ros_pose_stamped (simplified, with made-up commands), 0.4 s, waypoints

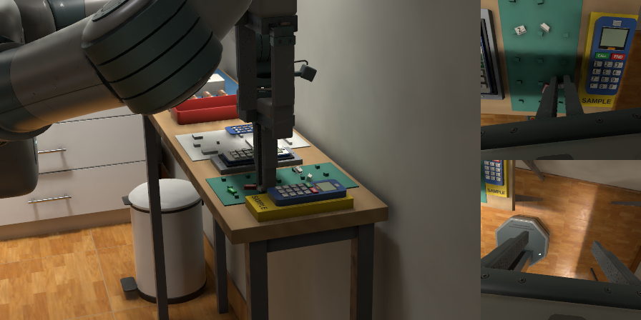R 417 -363 254, 0 0 -100, 0 -100 0, 128. L 529 -34 23, 0 0 -100, 19 -98 0, 13. Camera 92 -1325 555, 27 90 -34, 95 -30 -3
right_pose: {position: {x: 0.4169, y: -0.3632, z: 0.2543}, orientation: {x: -1.000, y: 0.000, z: 0.001, w: 0.001}}
right_gripper: {position: 0.1280}
left_pose: {position: {x: 0.5286, y: -0.0337, z: 0.0229}, orientation: {x: 0.996, y: 0.094, z: -0.001, w: 0.001}}
left_gripper: {position: 0.0126}

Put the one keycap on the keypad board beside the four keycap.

right_pose: {position: {x: 0.4168, y: -0.3627, z: 0.2545}, orientation: {x: -1.000, y: 0.001, z: 0.001, w: 0.001}}
left_pose: {position: {x: 0.5583, y: 0.0959, z: 0.0455}, orientation: {x: 1.000, y: 0.020, z: -0.001, w: 0.002}}
left_gripper: {position: 0.0102}
